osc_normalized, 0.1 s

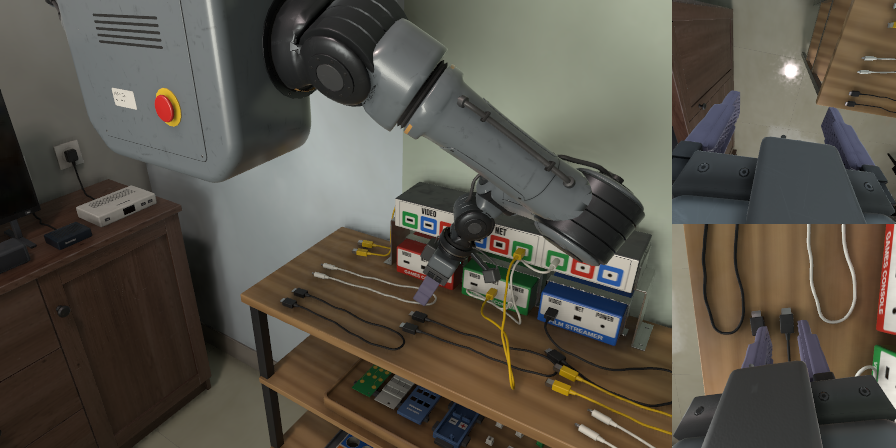R 333 -193 73, -7 40 -91, 99 16 -1, 32. L 360 370 359, 0 0 -100, 0 -100 0, 94. Base. Camera -471 -613 704, 69 55 -46, 60 -80 -5

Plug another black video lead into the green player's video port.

[-0.001, 0.007, -0.035, 0.002, -0.001, -0.023, 0.32, 0.000, 0.000, 0.000, 0.000, 0.000, 0.000, -1.00, 0.000, 0.000, 0.000]
